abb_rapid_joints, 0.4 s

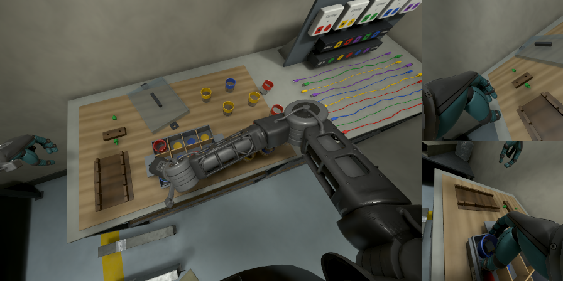R joints 71 19 -99 113 34 -64 61, 396 103 76, 2 -1 -100, 72 70 1, 57, tips 15 10 125, 24 82 125, 7 82 126, -10 41 59. L joints 65 81 -68 109 67 -56 32, 546 420 200, 0 0 -100, -100 1 0, 27, tips 15 -26 124, 23 -68 125, 6 -68 125, -10 -40 66. Torso joints 416. Base. Camera 216 -20 697, 38 -14 -91, -34 -94 0
T_ROB_R: MoveAbsJ [70.7,19.4,-98.7,113.0,33.9,-63.8,61.3], vmax, fine, tool0;
T_ROB_R: g_MoveTo 57.0;
T_ROB_R: Set_thumb [15.1,9.8,124.5];
T_ROB_R: Set_index [23.9,81.9,125.4];
T_ROB_R: Set_middle [6.6,81.6,125.6];
T_ROB_R: Set_ring [-9.9,41.3,58.8];
T_ROB_L: MoveAbsJ [65.2,81.4,-68.3,108.5,67.2,-55.9,32.0], vmax, fine, tool0;
T_ROB_L: g_MoveTo 27.2;
T_ROB_L: Set_thumb [14.7,-25.7,124.2];
T_ROB_L: Set_index [23.4,-67.7,125.0];
T_ROB_L: Set_middle [6.2,-68.1,125.1];
T_ROB_L: Set_ring [-10.1,-40.1,65.9];
Set_torso [415.8];
Set_base [0.0,0.0,0.0];

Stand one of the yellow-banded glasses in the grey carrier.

T_ROB_R: MoveAbsJ [72.7,20.6,-96.8,115.5,37.1,-65.2,59.8], vmax, fine, tool0;
T_ROB_R: g_MoveTo 60.8;
T_ROB_R: Set_thumb [15.1,8.8,124.5];
T_ROB_R: Set_index [23.9,83.7,125.4];
T_ROB_R: Set_middle [6.6,85.2,125.6];
T_ROB_R: Set_ring [-9.9,40.0,65.2];
T_ROB_L: g_MoveTo 27.5;
T_ROB_L: Set_thumb [14.8,-25.4,124.3];
T_ROB_L: Set_ring [-10.2,-40.1,66.0];
Set_base [0.0,0.1,0.0];
